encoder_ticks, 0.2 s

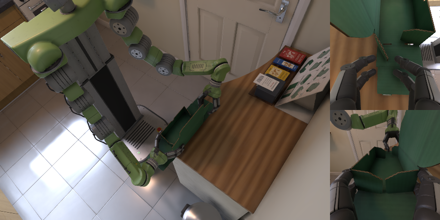R joints 11 9 27 40 122 -127 28, 499 -35 834, -6 98 -17, 100 6 0, 123, tips 18 -70 147, 18 69 147, -18 70 147, -18 -71 146. L joints 22 14 23 69 157 147 110, 536 230 834, 5 -57 -82, -100 0 -6, 41, tips 18 28 146, 18 -29 147, -18 -29 147, -18 28 146. Torso joints 684. Base. Camera 903 -319 1962, -42 31 -85, 76 64 -14
2174,2148,2350,2509,3431,607,2368,123,18,-70,147,18,69,147,-18,70,147,-18,-71,146,2295,2209,2304,2834,3835,3719,3301,41,18,28,146,18,-29,147,-18,-29,147,-18,28,146,684,0,0,2048

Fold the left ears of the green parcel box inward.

2174,2149,2349,2508,3430,607,2366,108,18,-48,152,18,26,151,-18,26,151,-18,-26,150,2278,2174,2309,2874,3846,3710,3329,41,18,28,146,18,-28,147,-18,-30,147,-18,28,146,684,0,0,2048
